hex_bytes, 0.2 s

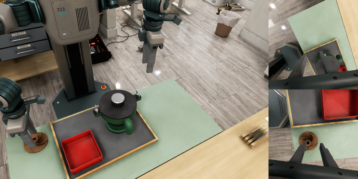R -362 709 407, 0 100 0, 26 0 -97, 50. L 79 508 635, -1 100 0, 24 0 -97, 50. Base. Camera 781, 4 72 70, 100 -5 0

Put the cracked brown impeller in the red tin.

7BE75F8028008008009C58008008008008008009C5800800800
